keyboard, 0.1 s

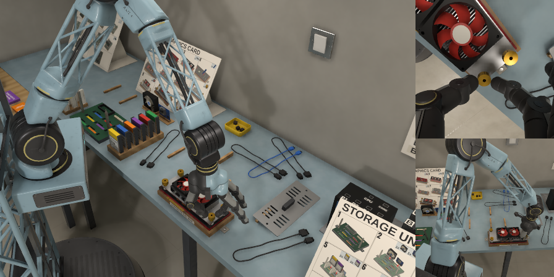R 15 904 817, 8 100 0, 100 -8 -2, 18, tips 0 -22 175, 30 97 175, 0 20 178, -30 99 175. Base. Camera 983, 0 61 79, 100 0 0

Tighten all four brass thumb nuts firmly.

> a10 r13 w1 q3 z10 thumb 0 -4 0 index 0 6 -4 middle 0 4 0 ring 0 7 -4
